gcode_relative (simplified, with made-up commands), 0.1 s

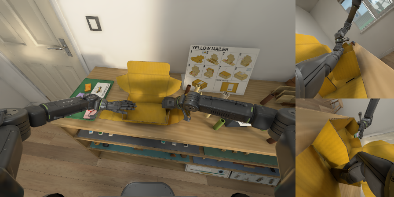R 534 -113 44, 49 -7 -87, 15 99 0, 0, tips 13 34 104, 14 43 105, 6 38 53, -8 36 47, -18 35 43. L 489 133 30, -8 -53 -84, -5 85 -53, 25, tips 47 -87 62, 22 -120 81, 4 -129 85, -15 -122 82, -33 -103 71. Base. Head 0 49. Camera 131 0 582, 66 0 -75, 0 -100 0

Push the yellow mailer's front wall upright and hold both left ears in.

T2 G91 G1 X6.4 Y-2.1 Z-3.5 A0.0 B0.0 C0.0 S25.1
